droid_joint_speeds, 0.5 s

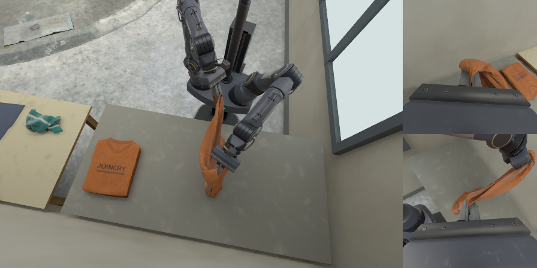R joints -88 14 -51 83 9 63 137, 391 65 1358, 35 53 -77, 93 -29 22, 3. L joints -2 27 12 72 -31 26 7, 707 170 1296, 85 -20 -49, -23 -97 0, 4. Torso joints 590. Base. Camera 856 158 2069, -36 -12 -92, -41 91 4

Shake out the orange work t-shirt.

[0.15, 0.28, 0.08, -0.84, 0.12, 0.55, 0.20, 1.00, -0.05, -0.07, 0.06, -0.39, 0.07, 0.42, -0.11, 1.00, 0.000, 0.000, 0.000, 0.000]
